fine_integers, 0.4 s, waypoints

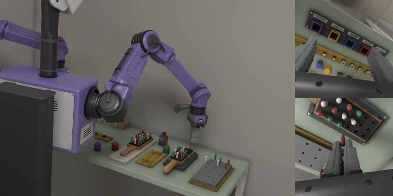R 432 -498 115, 0 0 -100, 86 52 0, 9. L 338 121 232, 0 0 -100, -13 99 0, 94. Base. Camera -1308 -760 847, 92 26 -31, 30 -95 10
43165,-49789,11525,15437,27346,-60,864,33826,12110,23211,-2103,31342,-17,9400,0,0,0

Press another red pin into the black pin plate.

43873,-48562,9895,15435,27358,32,0,33812,12061,23194,-2102,31346,-21,9400,-2,1,3
